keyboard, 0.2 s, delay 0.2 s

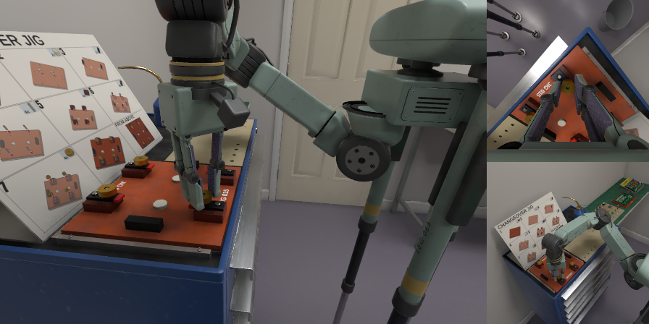R -53 194 319, 0 100 0, -78 0 -63, 23. Base. Camera 260, 1 43 90, 100 -3 0

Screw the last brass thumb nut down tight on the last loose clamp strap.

> e26 x9
